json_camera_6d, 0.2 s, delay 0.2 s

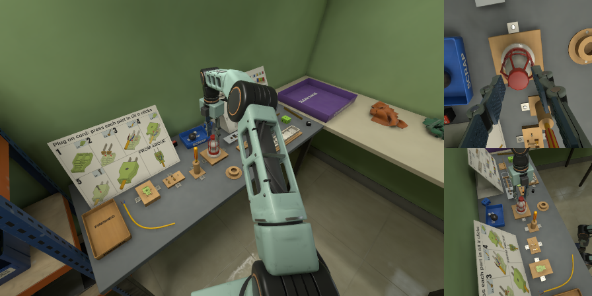R -43 -65 909, 0 73 68, 72 47 -51, 42. Camera 1519, 0 -73 -68
{"arm": {"position": [-0.043, -0.065, 0.909], "rotation": [0.690, -0.494, 0.529, 0.723, 0.468, -0.507], "gripper": 0.042}}

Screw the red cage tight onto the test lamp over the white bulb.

{"arm": {"position": [-0.042, -0.065, 0.909], "rotation": [0.006, -0.680, 0.733, 1.000, 0.004, -0.004], "gripper": 0.042}}
